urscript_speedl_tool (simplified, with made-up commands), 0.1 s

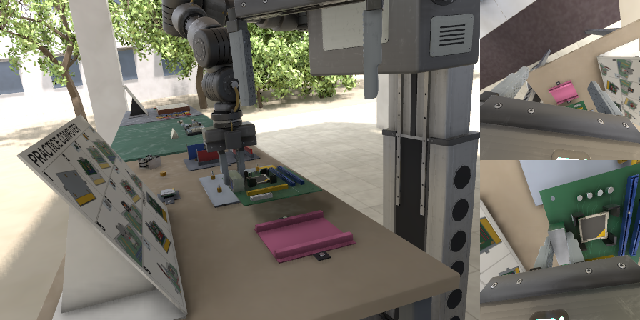R -41 247 752, -1 100 0, 96 1 27, 24. L 61 31 346, 0 100 0, -92 0 40, 110. Base. Camera 334, -3 26 96, 99 11 0

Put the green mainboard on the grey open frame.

right: speedl(in_tool([0.273, -0.022, 0.008, 0.00, 0.00, 0.00]), a=5)
right: rq_move(255)
left: speedl(in_tool([0.000, 0.000, 0.000, 0.00, 0.00, 0.00]), a=5)
left: rq_move(0)
set_base([0.000, 0.000, 0.00])
